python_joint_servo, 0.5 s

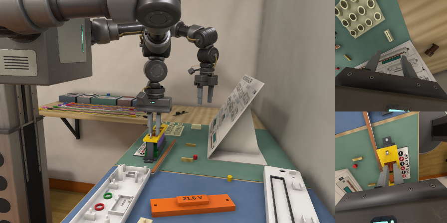R joints 97 7 -112 112 -67 -2 112, 424 -59 85, 0 1 -100, -99 14 0, 13. L joints 102 22 -118 71 -71 18 90, 629 260 142, 0 0 -100, 76 66 0, 55. Torso joints 765. Camera 498 -830 337, -4 97 -23, 100 5 3
right.servo_j([1.686, 0.117, -1.958, 1.952, -1.177, -0.033, 1.948])
right.gripper.move(0.013)
left.servo_j([1.774, 0.379, -2.063, 1.232, -1.239, 0.311, 1.573])
left.gripper.move(0.055)
torso.move(0.765)

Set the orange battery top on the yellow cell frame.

right.servo_j([1.777, 0.198, -1.975, 1.996, -1.161, 0.038, 1.701])
left.servo_j([1.779, 0.377, -2.062, 1.232, -1.244, 0.315, 1.573])
torso.move(0.762)
